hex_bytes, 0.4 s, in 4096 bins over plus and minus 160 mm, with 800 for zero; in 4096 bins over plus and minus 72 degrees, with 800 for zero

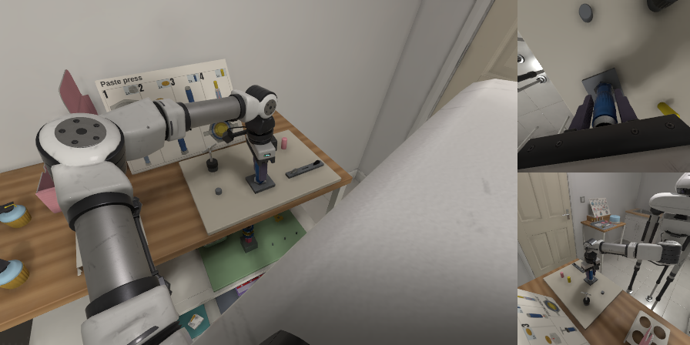R 4 485 524, 0 100 1, -33 -1 95, 39. Camera 1411, 0 68 73, 100 0 0

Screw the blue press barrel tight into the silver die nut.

8008008008027FD9A5FFF
